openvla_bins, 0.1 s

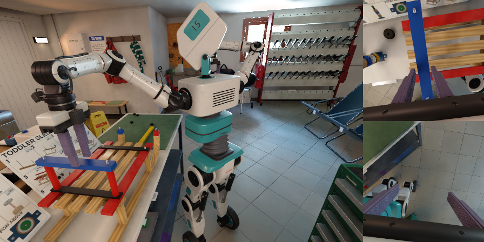R 235 -322 1298, 4 92 40, 81 -27 53, 128. L -316 115 519, 5 92 40, 16 -40 90, 40. Base. Camera 602, -4 -92 -40

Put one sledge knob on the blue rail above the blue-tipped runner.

128 128 128 128 128 128 255 127 118 124 128 128 128 80 128 128 128
